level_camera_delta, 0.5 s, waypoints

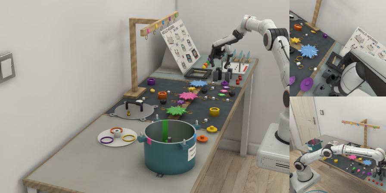R 426 699 2209, -7 100 -3, -91 -5 41, 34, tips 21 28 176, 21 105 178, 9 62 105, -14 57 93, -30 55 85. Base. Camera 790, -1 37 93, 100 3 0

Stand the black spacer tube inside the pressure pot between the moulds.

R500530500500500500479t500514500i500485500m500500500r500500500l500500500 B500500500
